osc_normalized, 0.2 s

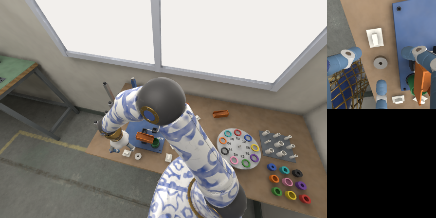R 191 427 112, 2 -1 -100, 76 -65 2, 66, tips 0 -41 146, 35 20 147, -35 20 147. Base. Camera 10 168 813, 55 13 -82, 24 -97 0

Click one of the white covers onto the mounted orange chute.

[-0.036, 0.031, -0.152, 0.002, 0.015, 0.128, 0.07, 0.000, 0.000, 0.000, 0.000, 0.000, 0.000, 0.000, 0.000, 0.000, 0.000, 0.000, 0.000]
